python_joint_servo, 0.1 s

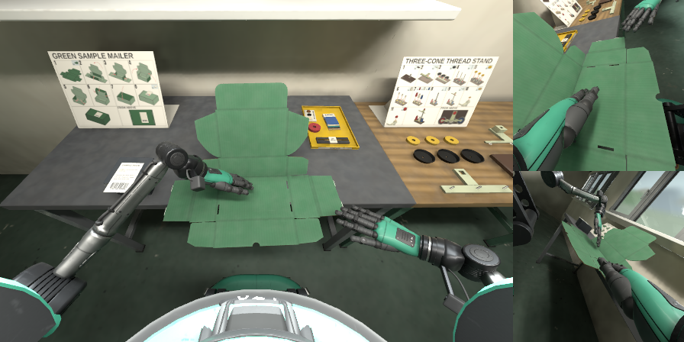R joints -45 39 26 111 116 -58 -96, 272 -305 769, 24 37 -90, 49 75 44, 28, tips 56 104 75, 26 141 101, 5 153 102, -17 142 101, -39 121 88. L joints 19 34 -27 116 57 -87 -9, 367 102 816, -33 2 -95, -55 81 21, 30, tips 55 -103 75, 27 -143 97, 4 -153 102, -18 -144 97, -40 -121 88. Torso joints 259. Base. Head 0 47. Camera 125 0 1304, 60 0 -80, 0 -100 0
right.servo_j([-0.790, 0.674, 0.454, 1.945, 2.033, -1.008, -1.676])
right.gripper.move(0.028)
right.move_thumb(0.056, 0.104, 0.075)
right.move_index(0.026, 0.141, 0.101)
right.move_middle(0.005, 0.153, 0.102)
right.move_ring(-0.017, 0.142, 0.101)
right.move_little(-0.039, 0.121, 0.088)
left.servo_j([0.329, 0.589, -0.474, 2.019, 0.996, -1.512, -0.165])
left.gripper.move(0.030)
left.move_thumb(0.055, -0.103, 0.075)
left.move_index(0.027, -0.143, 0.097)
left.move_middle(0.004, -0.153, 0.102)
left.move_ring(-0.018, -0.144, 0.097)
left.move_little(-0.040, -0.121, 0.088)
torso.move(0.259)
base.move(0.000, 0.000, 0.000)
head.move(0.000, 0.819)

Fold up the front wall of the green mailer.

right.servo_j([-0.878, 0.559, 0.486, 1.918, 2.083, -1.104, -1.846])
right.gripper.move(0.029)
right.move_index(0.027, 0.143, 0.097)
right.move_ring(-0.018, 0.145, 0.097)
right.move_little(-0.040, 0.123, 0.085)
left.servo_j([0.497, 0.520, -0.541, 1.852, 1.082, -1.668, -0.221])
left.move_thumb(0.056, -0.104, 0.074)
left.move_middle(0.005, -0.154, 0.102)
left.move_ring(-0.018, -0.145, 0.097)
left.move_little(-0.040, -0.123, 0.085)
head.move(0.000, 0.818)
